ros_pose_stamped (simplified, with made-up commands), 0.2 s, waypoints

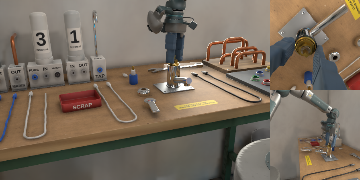R 524 174 116, -10 10 -99, -63 76 14, 41. Camera -399 479 360, 92 -16 -35, -19 -98 -3
pose: {position: {x: 0.5243, y: 0.1743, z: 0.1161}, orientation: {x: 0.339, y: -0.938, z: -0.063, w: 0.030}}
gripper: {position: 0.0407}

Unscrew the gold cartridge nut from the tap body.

pose: {position: {x: 0.5310, y: 0.1778, z: 0.1164}, orientation: {x: 0.108, y: -0.992, z: -0.065, w: 0.008}}
